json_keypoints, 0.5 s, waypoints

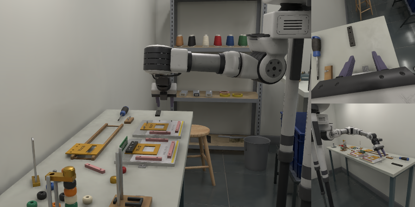R 622 -382 80, 2 -60 -80, -100 -4 0, 52. Base. Camera 429 1196 425, 15 -97 -21, -99 -15 -1
{"arm": {"points": [619.1, -309.1, 175.7, 657.8, -380.2, 80.1, 585.9, -383.0, 80.1]}, "base": [0.0, 0.0, 0.000]}

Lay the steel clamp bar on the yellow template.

{"arm": {"points": [667.4, -421.6, 162.1, 708.4, -486.6, 63.2, 636.6, -491.7, 63.0]}}
